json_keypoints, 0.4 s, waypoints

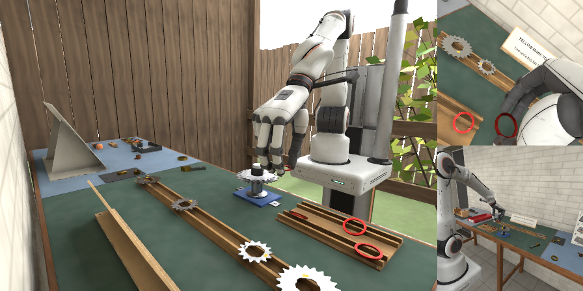R 588 155 124, 0 1 -100, 100 0 0, 38, tips 22 36 177, 34 94 178, 9 95 178, -14 59 83, -31 58 75. Base. Camera 1059 499 302, -60 -77 -22, -78 62 -2
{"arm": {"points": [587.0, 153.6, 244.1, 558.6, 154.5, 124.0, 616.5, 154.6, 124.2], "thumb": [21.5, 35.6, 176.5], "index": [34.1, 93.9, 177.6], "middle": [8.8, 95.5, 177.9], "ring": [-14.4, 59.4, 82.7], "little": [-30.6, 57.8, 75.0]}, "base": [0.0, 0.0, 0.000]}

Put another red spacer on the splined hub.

{"arm": {"points": [573.5, 72.4, 244.4, 551.7, 72.4, 124.4, 595.1, 72.5, 124.4], "thumb": [21.5, 41.1, 175.5], "index": [33.8, 91.8, 177.2], "middle": [8.8, 92.1, 177.0], "ring": [-14.7, 59.9, 82.5], "little": [-29.7, 57.4, 75.8]}, "base": [-0.2, 0.0, 0.000]}
